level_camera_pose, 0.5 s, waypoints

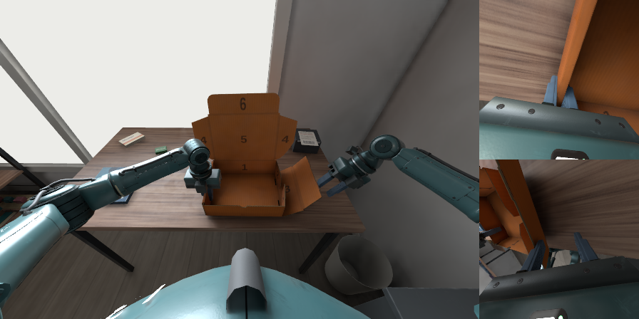R 281 454 353, -50 87 2, 87 50 -2, 57. L -114 514 367, 4 100 -2, 100 -4 -4, 9. Base. Camera 547, 0 67 74, 100 0 0
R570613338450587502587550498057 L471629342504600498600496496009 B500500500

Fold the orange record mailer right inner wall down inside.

R554603339481598500598519498070 L472629342499600498600501496000
